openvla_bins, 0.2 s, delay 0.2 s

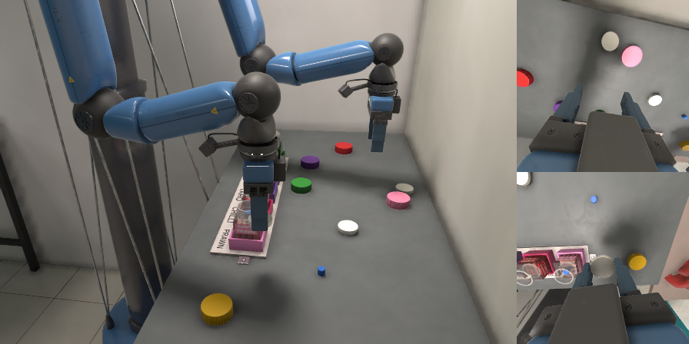R 3 80 734, 2 89 45, -2 45 -89, 43. L 297 -79 1021, 2 89 46, -16 45 -88, 72. Base. Camera 541, -2 -89 -45

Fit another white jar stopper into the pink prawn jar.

121 117 153 129 137 132 82 128 128 128 128 128 128 196 128 128 128
